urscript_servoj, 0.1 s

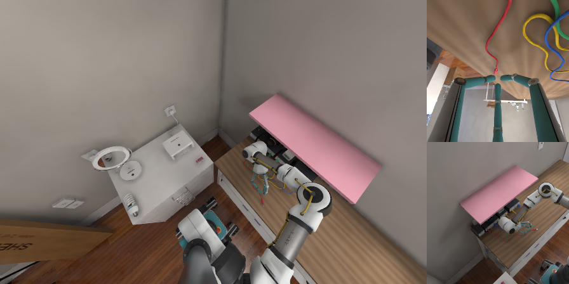R joints 110 -4 -122 90 123 -103 135, 453 -49 817, -34 -66 -67, 68 -66 32, 14, tips 0 -13 200, 11 7 199, -11 7 199. Torso joints 254. Base. Camera 129 47 1759, 30 35 -89, 76 -65 0
servoj([1.9236, -0.0746, -2.1248, 1.5715, 2.1389, -1.8009, 2.3640])
rq_move(235)
set_thumb([0.000, -0.013, 0.200])
set_index([0.011, 0.007, 0.199])
set_middle([-0.011, 0.007, 0.199])
set_torso([0.254])
set_base([0.000, 0.000, 0.0000])

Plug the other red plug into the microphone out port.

servoj([1.9268, -0.0077, -2.1374, 1.6013, 2.2025, -1.7632, 2.4411])
set_index([0.011, 0.007, 0.198])
set_base([0.000, 0.000, -0.0001])
